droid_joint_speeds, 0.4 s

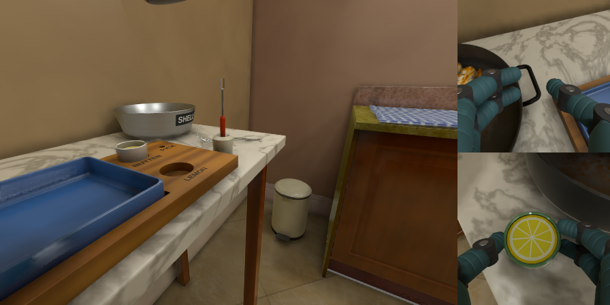R joints 100 13 -85 106 -134 47 -31, 308 272 955, 20 69 -69, 96 -28 0, 49, tips 0 -35 145, 12 31 146, -12 31 146. L joints 58 63 -19 136 54 -97 148, 480 214 1118, 76 -10 -64, -12 -99 1, 25, tips 0 22 146, 12 -21 147, -12 -21 147. Torso joints 478. Base. Head -46 20. Camera 173 -67 1073, 65 -67 -34, -72 -70 0

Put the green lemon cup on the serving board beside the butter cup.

[0.10, 0.45, 0.13, 0.42, 0.19, 0.12, 0.05, 0.73, 0.000, 0.000, 0.000, 0.000, 0.000, 0.000, 0.000, 0.000, 0.000, -0.01, 0.00, -0.01, -0.01, -0.01, 0.01, 0.00, 0.80, 0.000, 0.000, 0.000, 0.000, 0.000, 0.000, 0.000, 0.000, 0.000, 0.002, 0.000, 0.000, 0.000, 0.00, 0.00]
